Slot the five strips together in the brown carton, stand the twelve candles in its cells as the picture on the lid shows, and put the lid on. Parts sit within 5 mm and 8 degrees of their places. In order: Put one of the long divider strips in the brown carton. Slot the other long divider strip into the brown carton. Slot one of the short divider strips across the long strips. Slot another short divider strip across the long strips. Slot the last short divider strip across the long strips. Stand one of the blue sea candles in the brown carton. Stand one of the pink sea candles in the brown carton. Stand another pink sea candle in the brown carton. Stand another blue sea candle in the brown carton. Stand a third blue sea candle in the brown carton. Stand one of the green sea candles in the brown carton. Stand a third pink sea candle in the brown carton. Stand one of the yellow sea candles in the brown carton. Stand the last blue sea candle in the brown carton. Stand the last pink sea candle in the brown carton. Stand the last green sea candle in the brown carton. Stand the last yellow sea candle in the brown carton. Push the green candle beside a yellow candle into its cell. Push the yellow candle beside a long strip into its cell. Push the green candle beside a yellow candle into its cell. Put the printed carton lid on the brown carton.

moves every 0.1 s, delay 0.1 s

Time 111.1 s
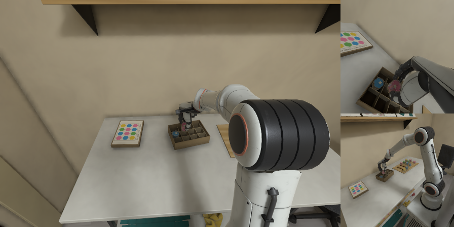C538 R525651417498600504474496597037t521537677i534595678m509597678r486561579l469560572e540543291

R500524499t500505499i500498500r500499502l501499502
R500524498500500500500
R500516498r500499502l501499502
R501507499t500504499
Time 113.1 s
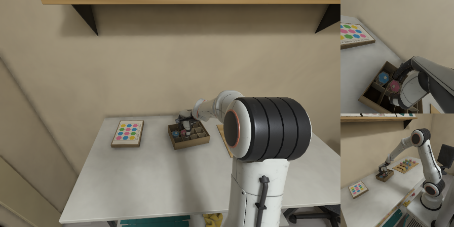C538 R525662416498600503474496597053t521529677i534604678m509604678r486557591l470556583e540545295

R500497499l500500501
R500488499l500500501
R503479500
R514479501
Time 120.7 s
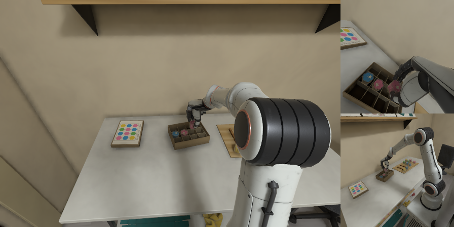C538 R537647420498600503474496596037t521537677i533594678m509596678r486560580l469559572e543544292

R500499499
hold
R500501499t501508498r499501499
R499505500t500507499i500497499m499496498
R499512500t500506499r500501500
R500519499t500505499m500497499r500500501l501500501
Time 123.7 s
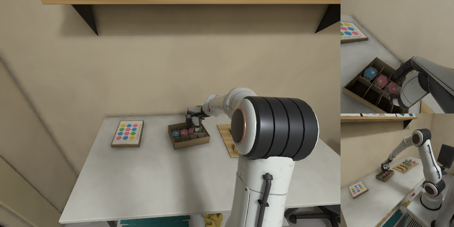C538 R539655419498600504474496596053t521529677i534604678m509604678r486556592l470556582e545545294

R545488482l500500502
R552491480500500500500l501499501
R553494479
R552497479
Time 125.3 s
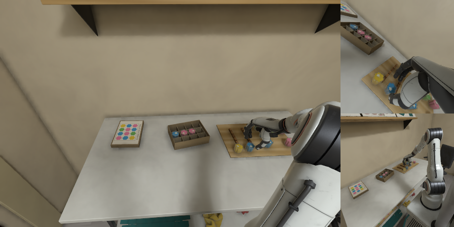C538 R615656390498600506474494596053t521529677i534604678m509604678r486557594l470555584e567547288

hold
hold
hold
hold
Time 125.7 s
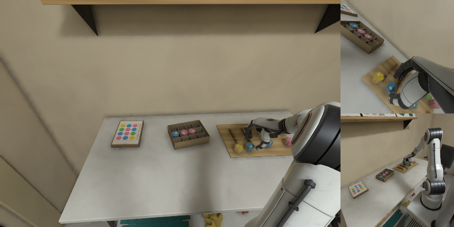C538 R615656390499600506474494596053t521529677i534604678m509604678r486557594l470555584e567547288

R498499499
hold
R499499500
hold
hold
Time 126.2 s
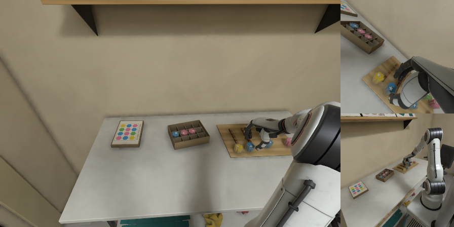C538 R614656390499600506474494596053t521529677i534604678m509604678r486557594l470555584e566547288

R499510499t500503500i500497500m500498500
R498520499t500506500i500494500m500495500
R498518499
R499508499t500505500i500494500m500495500
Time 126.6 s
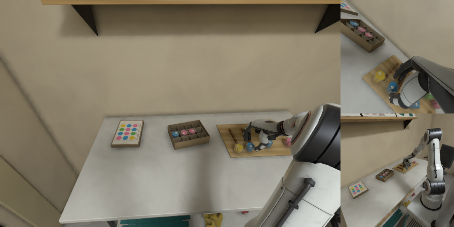C538 R614662390498600505474494596045t521533677i534600678m509600678r486557594l470555584e568548290

R499501499t500504500i500494500m500495500
R499500499t500499500i500494500m500495500
Rt500501500i499499500m500500499
Rt501506498i499498499m500499499r500500498l500501499
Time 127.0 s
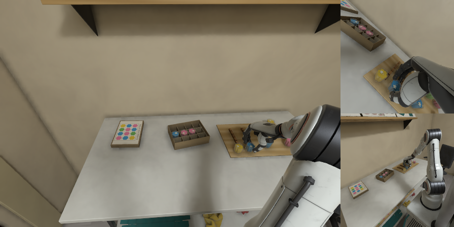C538 R614663390499600506474494596040t521534677i534595679m509596678r486557594l470555584e568548290

Rt501512498i499498499m500499499r500500496l500500496
R500497499i499496499m500497500r500500496l501501496
R500488499i499494499m500496499r500500496l501501496
R499476500m500495499r500500496l501501496
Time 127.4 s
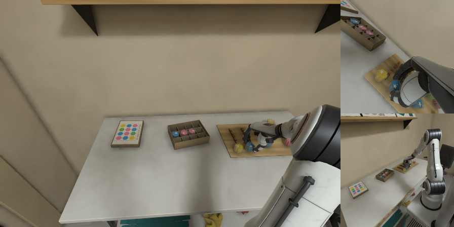C538 R614662389499600506474494596038t521537677i534596678m509597678r486557590l470556580e568547289

R497467501r500500496
R491464504r500501496l500501497
R477469511t500510498r499501496l500501497
R464476518499500500500
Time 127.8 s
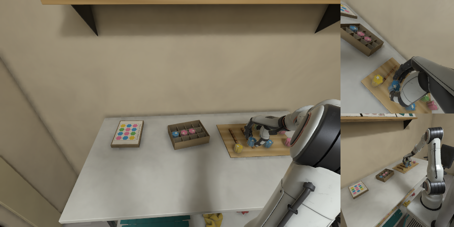C538 R611649391499600506474494596038t521537677i533595678m509596678r487557585l470557576e562544285

R455484522r499501496l500501497
R453488523
R452492523500500501500
R453494524t501510498r500502499l500501499
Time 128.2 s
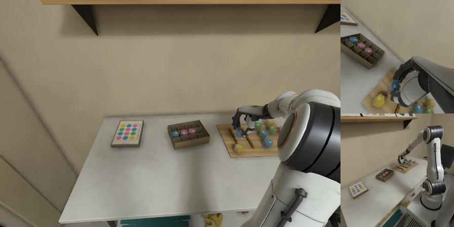C538 R592642401499600504474496596038t521537677i533595678m509596678r486558581l469559573e555543285

R454496524
R452498524
R452500523r500502499
R453502523500500501500
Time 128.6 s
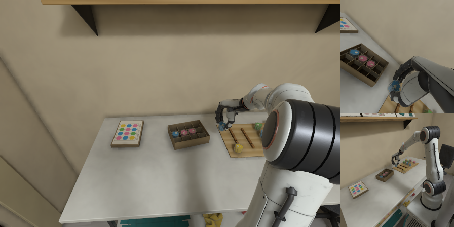C538 R571642412499600504474496597038t521537677i534595678m509596678r486560580l469560572e551543289

R454504522
R457508521
R470511514
R485513507
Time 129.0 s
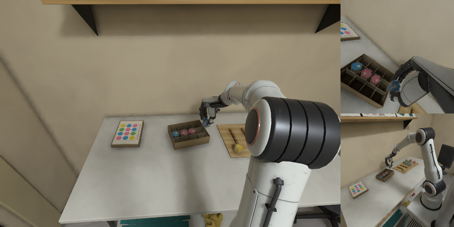C538 R552645422498600502474497597038t521537677i534595678m509596678r486561579l469560572e547545295

R494508502
hold
hold
hold
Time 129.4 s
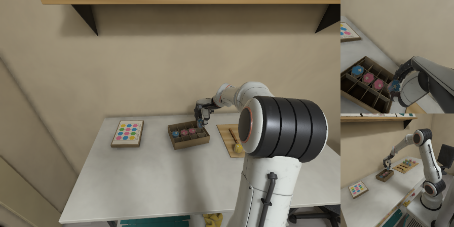C538 R549648423498600503474496597038t521537677i534595678m509596678r486561579l469560572e547546296

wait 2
R501499499
hold
R501499499
hold
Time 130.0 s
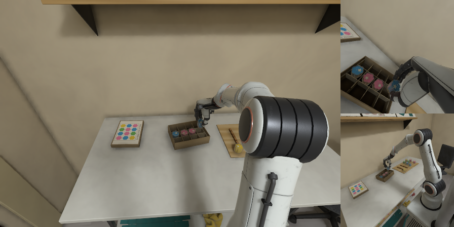C538 R550648423498600503474496597038t521537677i534595678m509596678r486561579l469560572e547546296

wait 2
R500503499t501508498i500495499m499497499
R500509499t500507499i500496499
R500516499t500506499
R500521499501500500500i500497499m500498499r499500501l501499501
